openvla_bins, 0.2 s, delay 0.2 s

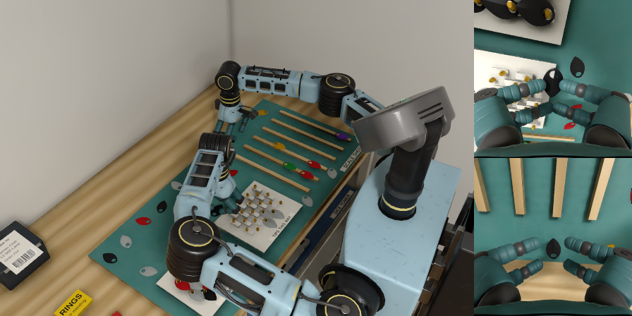R -12 -68 1511, 5 74 67, -52 60 -61, 27, tips 19 -22 109, 19 22 109, -19 22 109, -19 -22 109. L -44 132 1267, 3 70 71, -90 -29 32, 15, tips 19 15 109, 19 -16 108, -19 -6 108, -19 7 108. Base. Camera 1023, -2 -72 -69

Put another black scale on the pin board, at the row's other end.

128 128 128 128 128 128 62 128 128 128 128 128 128 128 128 128 128 128 128 147 135 120 129 177 174 1 128 128 128 128 128 128 128 128 128 128 128 128 128 128 128
